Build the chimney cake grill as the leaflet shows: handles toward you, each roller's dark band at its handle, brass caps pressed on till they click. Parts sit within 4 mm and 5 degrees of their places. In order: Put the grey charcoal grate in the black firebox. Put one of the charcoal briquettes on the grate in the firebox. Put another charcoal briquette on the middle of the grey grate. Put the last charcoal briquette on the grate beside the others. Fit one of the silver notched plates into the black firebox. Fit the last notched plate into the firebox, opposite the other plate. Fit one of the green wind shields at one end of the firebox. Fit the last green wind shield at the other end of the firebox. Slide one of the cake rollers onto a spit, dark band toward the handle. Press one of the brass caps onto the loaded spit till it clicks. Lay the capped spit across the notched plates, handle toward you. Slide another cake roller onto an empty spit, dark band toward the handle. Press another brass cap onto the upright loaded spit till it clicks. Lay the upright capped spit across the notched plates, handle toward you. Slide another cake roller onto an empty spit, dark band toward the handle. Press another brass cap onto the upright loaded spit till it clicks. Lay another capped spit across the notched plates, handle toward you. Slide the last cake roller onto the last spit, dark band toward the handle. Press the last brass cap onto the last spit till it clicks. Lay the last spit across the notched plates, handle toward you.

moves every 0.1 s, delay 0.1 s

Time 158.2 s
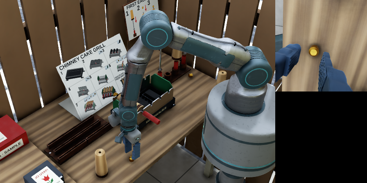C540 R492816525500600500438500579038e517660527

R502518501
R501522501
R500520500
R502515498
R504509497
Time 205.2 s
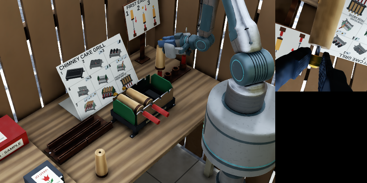C540 R529754651423538552444500417019e583637604

R501504498
R501508498
R501507499
hold
hold
hold
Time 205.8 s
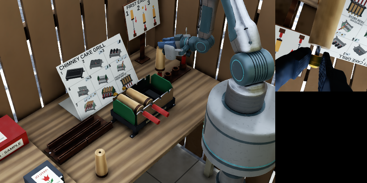C540 R529756651423537552444500417019e583639606

R500501498500500500516
hold
hold
R501501499
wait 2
R500497498
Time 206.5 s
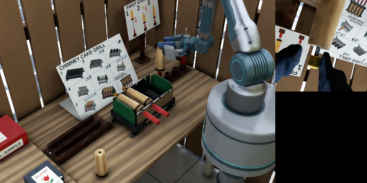C540 R529757651423537552444500417036e583639606

R499493497
R499488496
R500485497
R504492497
R511505495500499500500
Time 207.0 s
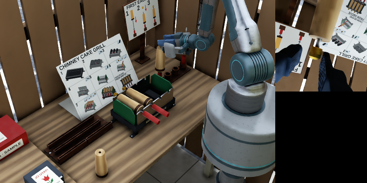C540 R529752650423537552444500417036e583635602

R517521492500495501500
R521535489500491502500
R520545489500488502500
R515549490501487503500
R509551493501487504500
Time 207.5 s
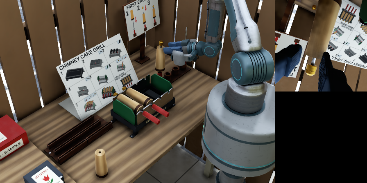C540 R537767645416535541456499410036e593654619

R506552496501487504500
R505552499502488505500
R505552501502489506500
R505549503502490505500
R505542504502492504500
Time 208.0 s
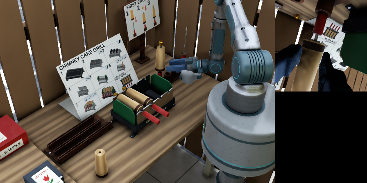C540 R540792645406526523476499403036e600681632

R501531503501496502500
R496518502
R493507501
hold
R500501500500500500500
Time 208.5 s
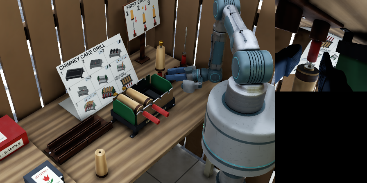C540 R539806646404522516483500401036e602698634

hold
hold
R493501499
R486503500
R479505501
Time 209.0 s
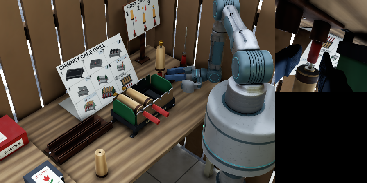C540 R538806647404522516483500401036e601698634

R477506503
R479505502
R485504501
R491502503
R495502504
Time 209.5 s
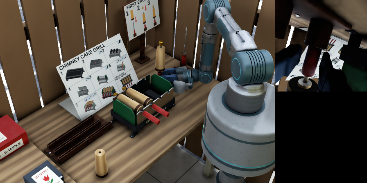C540 R527809649404522516483500401036e590701633

hold
hold
hold
R500500500500500499464
hold
hold
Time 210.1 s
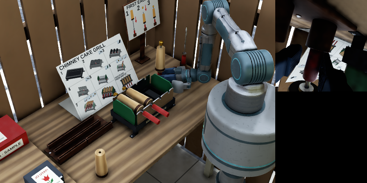C540 R526809650404523516483500401036e589701633

R501500498
hold
hold
hold
hold
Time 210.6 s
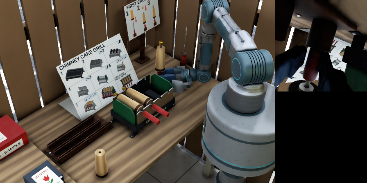C540 R526809650404523516483500401022e590700633

hold
hold
R500495499
R501487499
R501475499
R500465499
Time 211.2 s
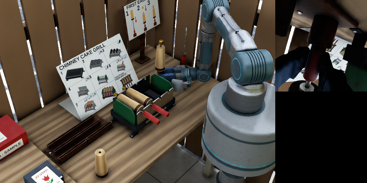C540 R526807650404523516483500401022e590698633

R501459496498499500500
R503458490494498500500
R505463485490496499500
R505469482486495498500
R505474480484494497500
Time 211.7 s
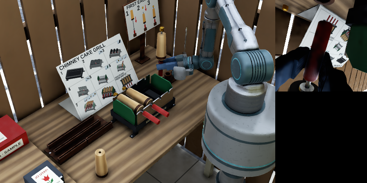C540 R527786646404526510486488402022e592673628

R505476478483494496500
R505478476484494496500
R506480474484494495500
R506482473484494495500
R505484471485494495500
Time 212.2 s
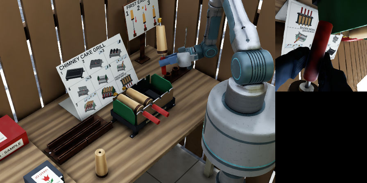C540 R530774633407535491493458409022e593658622

R503488469485494494500
R503491467485493494500
R503495466485493494500
R502498465486493493500
R501501465486493493500
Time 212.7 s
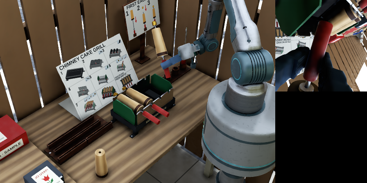C540 R531769619412539471496436423022e592652618

R501502465486494493500
R502503466486494492500
R501503465487493491500
R501503465487493491500
R502503465487493491500
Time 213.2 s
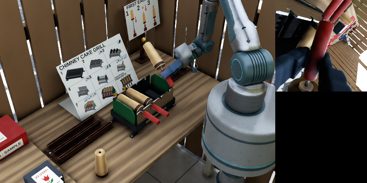C540 R531770600423541450492418444022e585651616

R503505467488493491500
R502508467488493491500
R502514471489493492500
R502522477492494493500
R502524484495496495500
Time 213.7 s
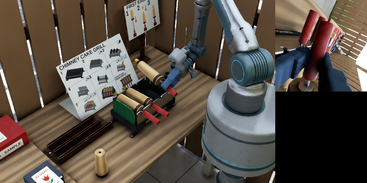C540 R532774583438539431482408464022e576656616

R501521491
R501514497
R501507500
hold
hold
